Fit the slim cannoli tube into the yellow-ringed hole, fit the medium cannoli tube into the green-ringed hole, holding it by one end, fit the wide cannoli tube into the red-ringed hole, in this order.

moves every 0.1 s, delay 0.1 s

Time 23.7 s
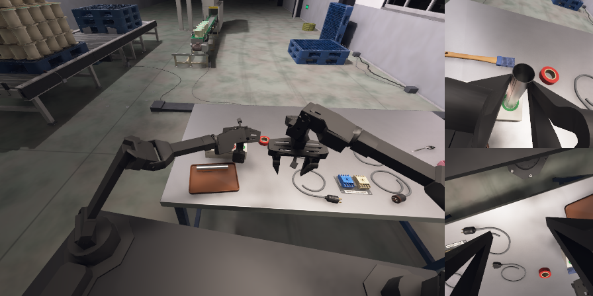C542 R548611345500600500402500519066 L519632423515558580599495485021

hold
L502501499
L502506499501501500500
L502512499
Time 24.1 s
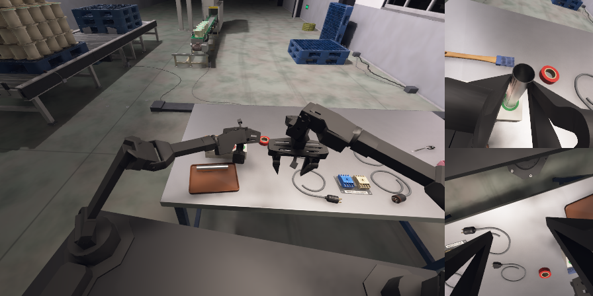C542 R548611345500600500402500519066 L519633423515558580599495485021

L502514499
L502512499502501500500
L502508499
L502503499
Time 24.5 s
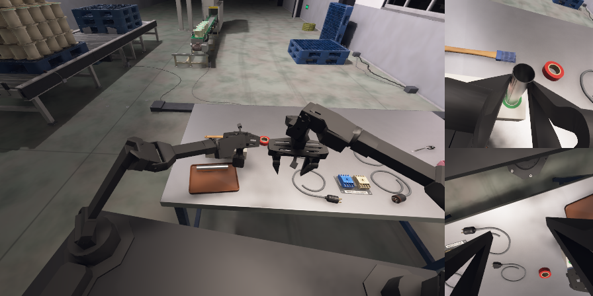C542 R548611345500600500402500519066 L519638423515558580599496485021

L502500499
hold
hold
L501500499500500500515
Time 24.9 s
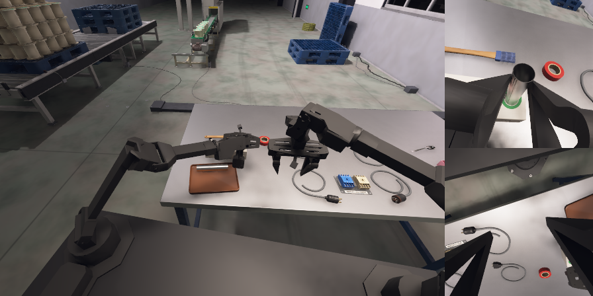C542 R548611345500600500402500519066 L519638423515557581599496485021

hold
hold
hold
hold
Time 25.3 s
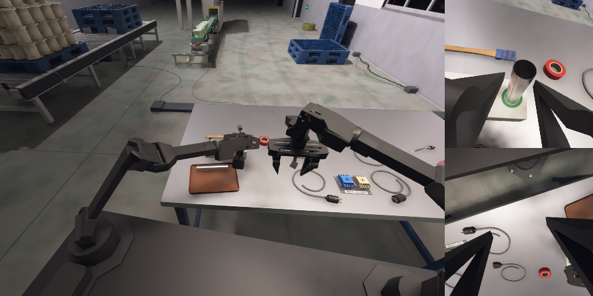C542 R548611345500600500402500519066 L519640423514557581599496485036

hold
L500476495501500497500
L497459490502500495500
L493449484500498492500
L487440479499495489503
L478442479495491486500
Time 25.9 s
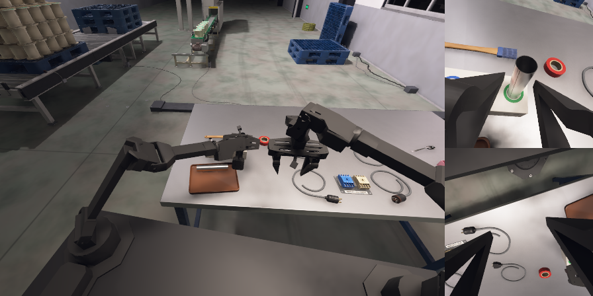C542 R548611345500600500402500519066 L518636419514559579599494487039

L470452481492488485500
L464461483489486484500
L461466485488485483500
L459468486487484483500
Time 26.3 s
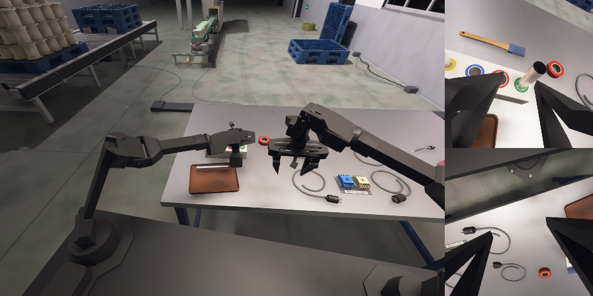C542 R548610345500600500402500519066 L509631414511567573598481502039

L458470486487484483504
L460471485487484483500
L462473485487484483500
L465476486487484483500
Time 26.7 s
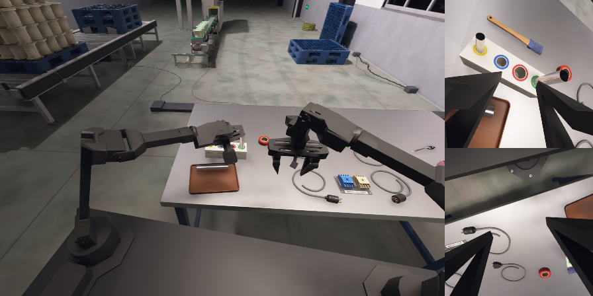C542 R548610345500600500402500519066 L498630409510577563593470522043

L467478487487484483503
L469480488487484483500
L471481489487484483500
L473481489488484482500
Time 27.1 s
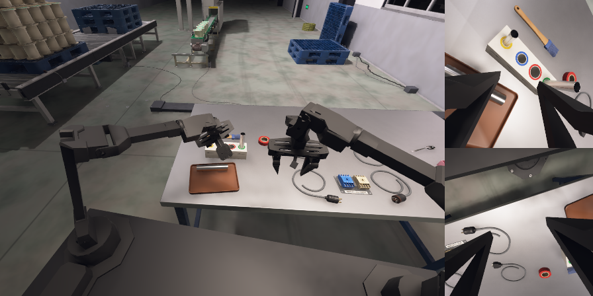C542 R548610345500600500402500519066 L489630405511585552582463543046

L474481489488484482503
L475482490488484482500
L477483490488484482500
L480485491488484482500
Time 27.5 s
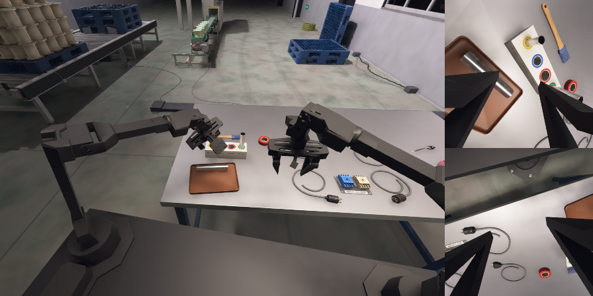C542 R548610345500600500402500519066 L481630402516590540567460562049

L482488492488484482500
L484489493488484483500
L484491494487484483500
L485491494488484483500
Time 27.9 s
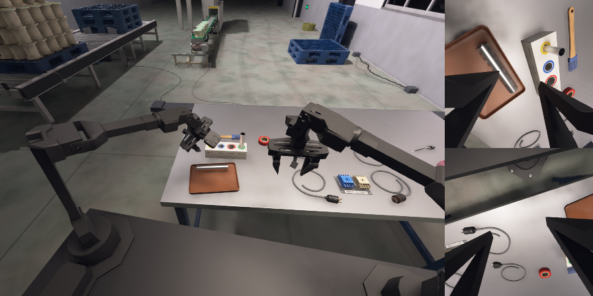C542 R548610345500600500402500519066 L476632400524593528550463579049

L485492495488484483500
L486493495488484483500
L488495496488484483500
L490499496488484483500
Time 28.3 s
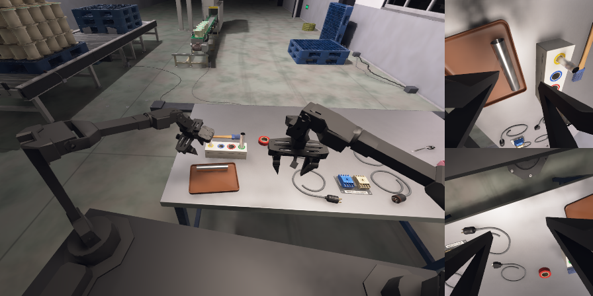C542 R548610345500600500402500519066 L472636398533593518531472591049

L492505497487484484500
L493509498487484485500
L495512499486484485500
L495514499486484486500
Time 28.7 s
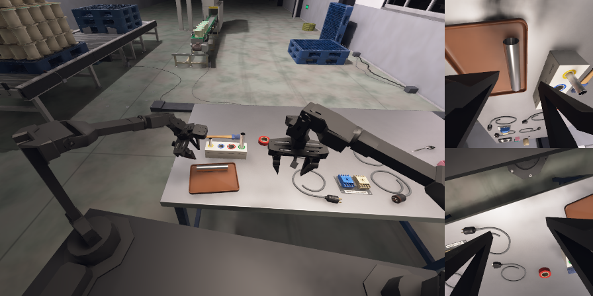C542 R548610345500600500402500519066 L470640397544589509512484598049

L496516500486484486500
L496521500487485488500
L496523500489486489500
L497522500491489491500
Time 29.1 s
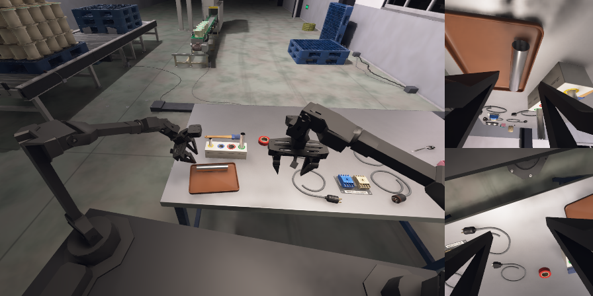C542 R548610345500600500402500519066 L469646396555584505495498600049

L498519501494492494500
hold
hold
L500502501
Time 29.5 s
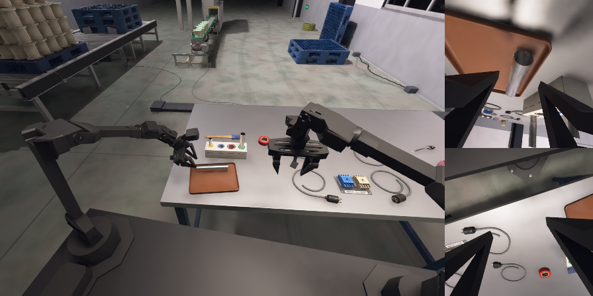C542 R548610345500600500402500519066 L468651396558581504489503599049

hold
L501501502500499499495
L507502503501499499500
L513506505502499498496
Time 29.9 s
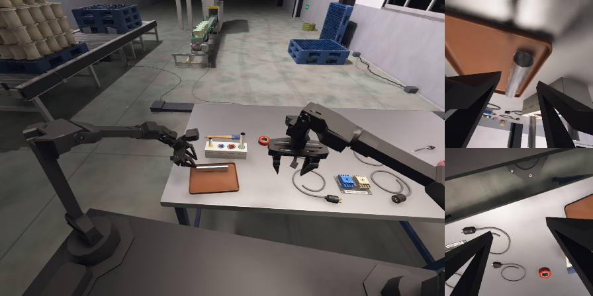C542 R548610345500600500402500519066 L468652396558581504489504599044

L515516503501499499500
L514524500
L509523499500500500500
L505519499
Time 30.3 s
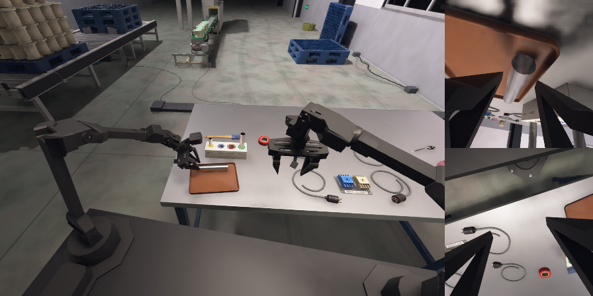C542 R548610345500600500402500519066 L472658396559581504488503599041

L502512499
hold
hold
hold
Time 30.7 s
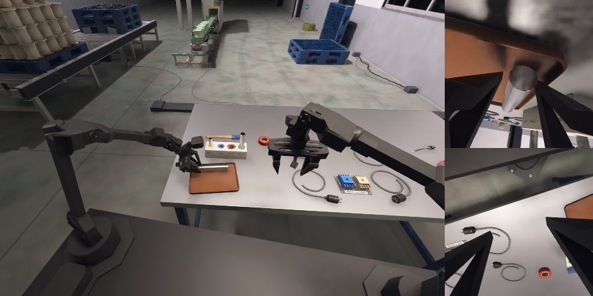C542 R548610345500600500402500519066 L472661396558581504488504599041

L501500499500499499460
hold
L501499500
L501499500
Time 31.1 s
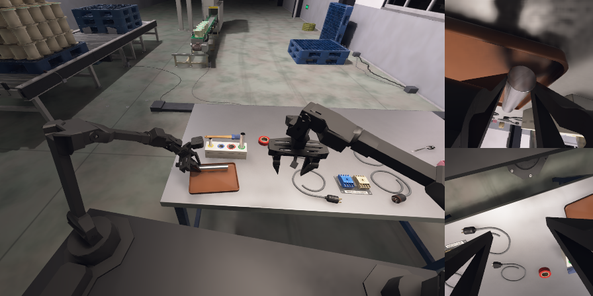C542 R548610345500600500402500519066 L472661396559581504488504599028

hold
L501499500501500500500
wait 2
L503484503503500499500
L504470505505501499500
L506457507507502501500
L509444509511505503500
L512438511514507507500
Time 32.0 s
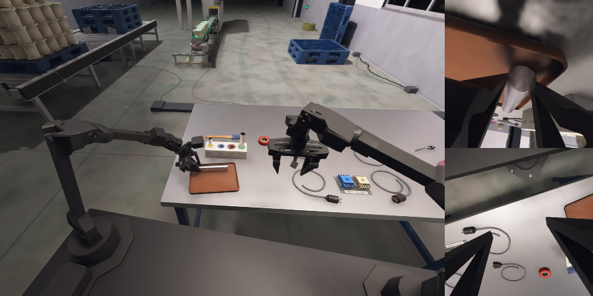C542 R548610345500600500402500519066 L472658396557582504488503599028

L514439512516509510500
L516448513516511514500
L517456514516512516500
L517458515516512517500
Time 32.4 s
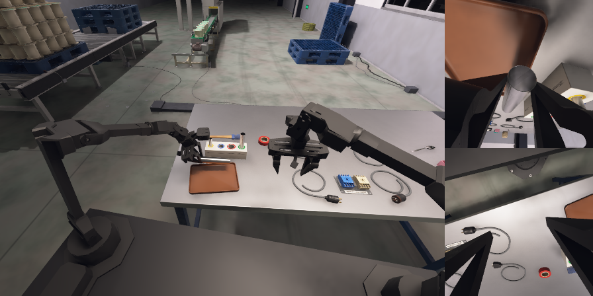C542 R548610345500600500402500519066 L476647399545589509498491600028

L516461515516512517500
L515463514516512517500
L515463514516512517500
L515462514516512517500
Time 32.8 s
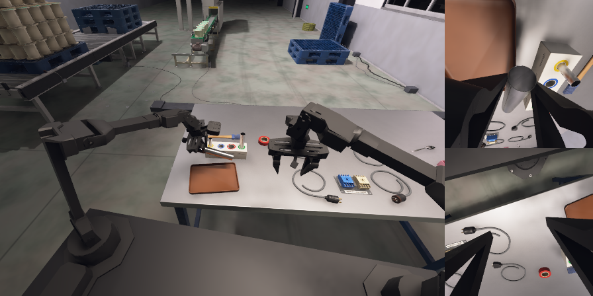C542 R548610345500600500402500519066 L480636403530594519514476596028

L514462514516512518500
L514462514516512518500
L514462514516511517500
L515464514516511517500
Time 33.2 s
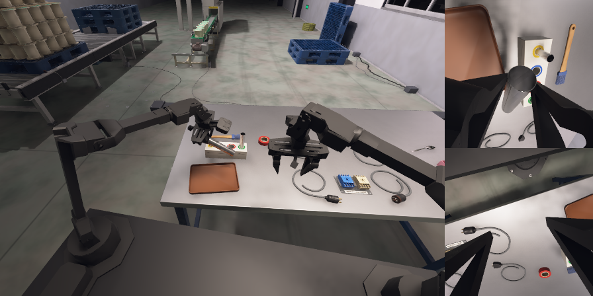C542 R548610345500600500402500519066 L483627407514594531532467589028

L515466514516511517500
L515469514516511517500
L515472514516511517500
L514474513516511517500
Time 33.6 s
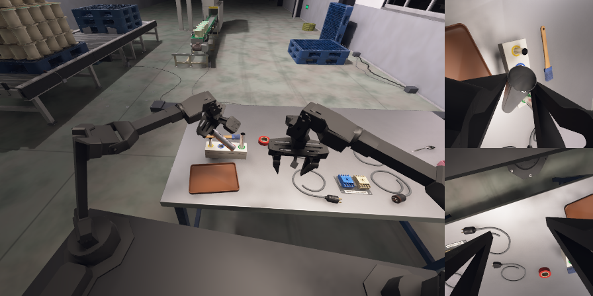C542 R548610345500600500402500519066 L487619411500590544549461578028

L514476513516511517500
L514478513516510517500
L515480513516510516500
L516483514516511516500
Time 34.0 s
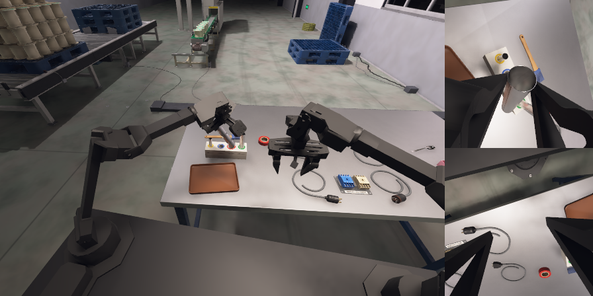C542 R548610345500600500402500519066 L491614415489581558566462565028

L516484514516511516500
L516487513516510515500
L515491512515509513500
L513502511511507510500
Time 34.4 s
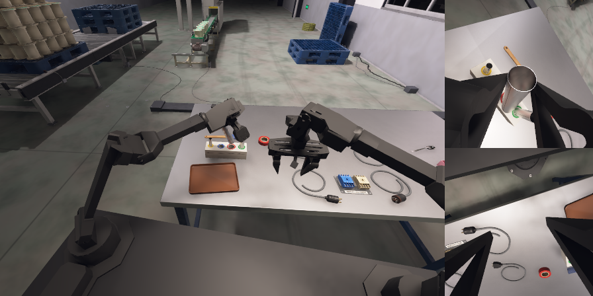C542 R548610345500600500402500519066 L496613419483569571579467551028

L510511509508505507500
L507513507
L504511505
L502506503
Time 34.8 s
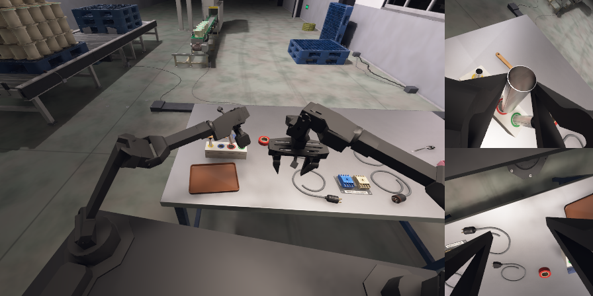C542 R548610345500600500402500519066 L499617422481562576584470545028

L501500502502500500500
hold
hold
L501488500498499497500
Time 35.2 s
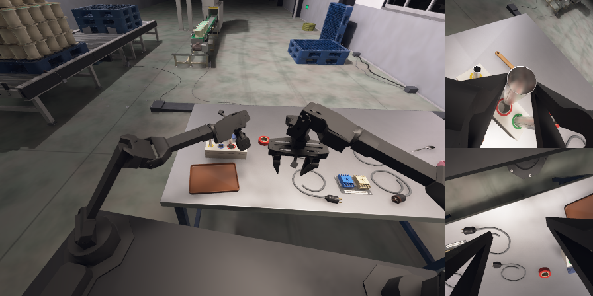C542 R548610345500600500402500519066 L499620423481562576584471545028

L501483500495498495500
L501480500492497493500
L500480500491496492500
L497479499493496491500
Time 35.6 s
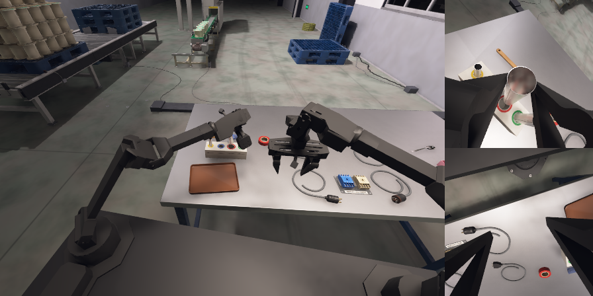C542 R548610345500600500402500519066 L500618422482567572583471548028

L495476498497497491500
L495478499
L495478499502499494500
L496476499503499495500
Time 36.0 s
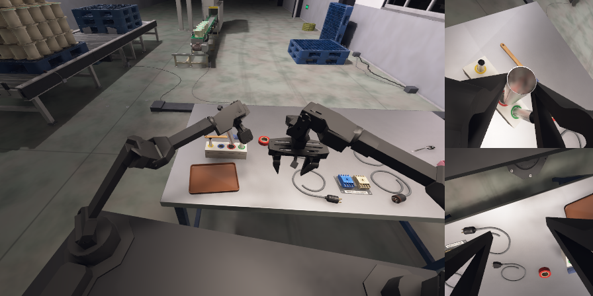C542 R548610345500600500402500519066 L499617422483572567580470552028

hold
L496472500
hold
L495474501
L495477501505500496500
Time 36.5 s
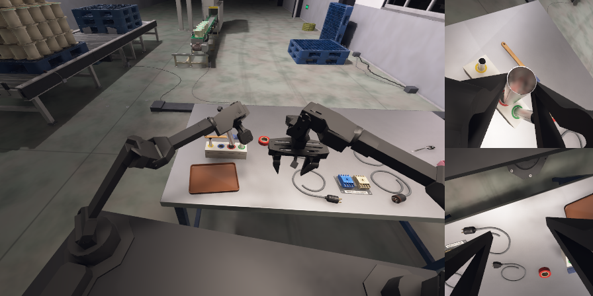C542 R548610345500600500402500519066 L499618422483572567580470553028

L495482502
L496486501
L497497501503499498500
L498507501502499500500
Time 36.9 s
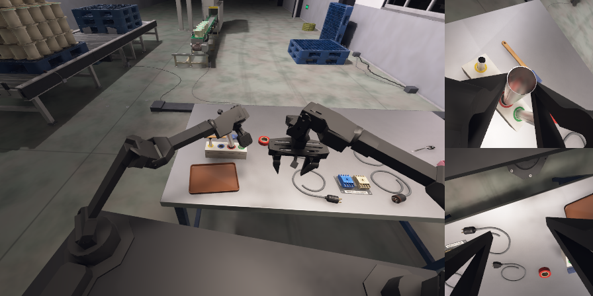C542 R548610345500600500402500519066 L499623422482572567580471553028

L497506501
L497504501501501500500
L499501500500505502500
L501501500499509504500
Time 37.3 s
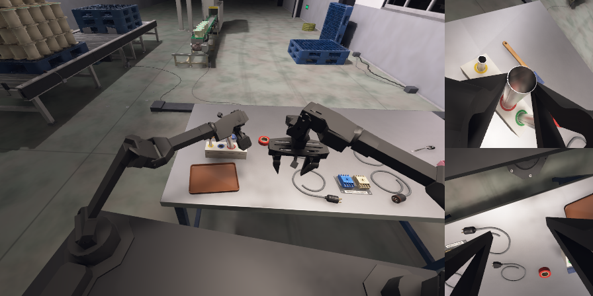C542 R548610345500600500402500519066 L498625423481570569580471552028

L505500501498514508500
L508500502498518510500
L512500502498521511500
L514501501497522511500
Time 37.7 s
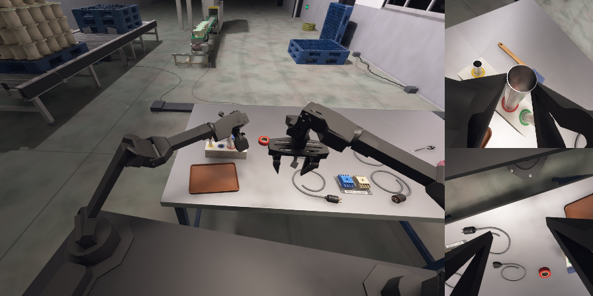C542 R548610345499600500402500519066 L500625424485569571590479539029

L514500500498522511500
L514500500498521511500
L513500500499520510500
L512501500499517508500
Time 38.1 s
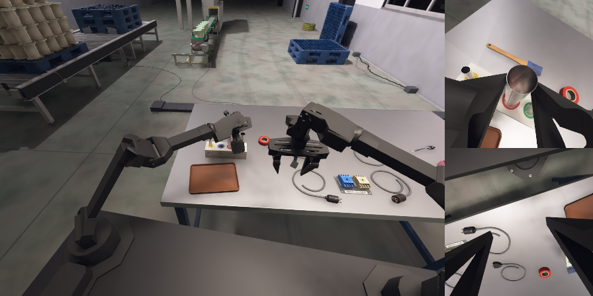C542 R548610345499600500402500519066 L504626424493570571598492518028

L509502501501512505500
L506502501
L503501501
L502498501502501500500
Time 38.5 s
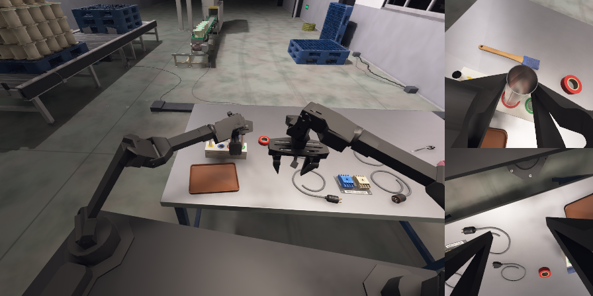C542 R548610345499600500402500519066 L506628424497570571600497508028

hold
hold
L501501501501500500500
L501508501
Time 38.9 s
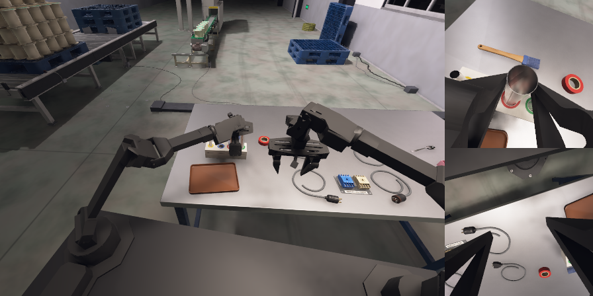C542 R548610345499600500402499519066 L507629424496570572600497508028

L501513501502500501500
L501515500
L501511500502501500500
L501507500
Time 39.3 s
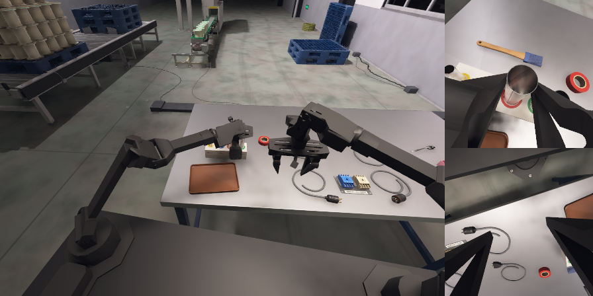C542 R548610345499600500402499519066 L507635425495569572600498508028

L500504500
hold
hold
hold
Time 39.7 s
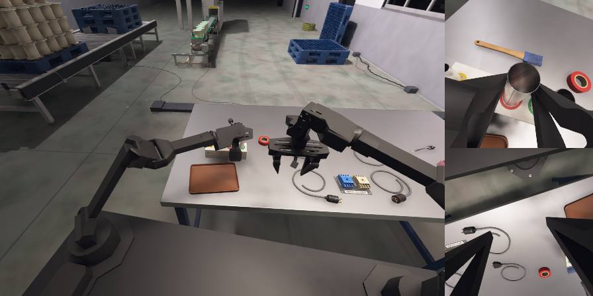C542 R548610345499600500402499519066 L507636425496568573600498507028

L499499499499500499515
hold
hold
hold
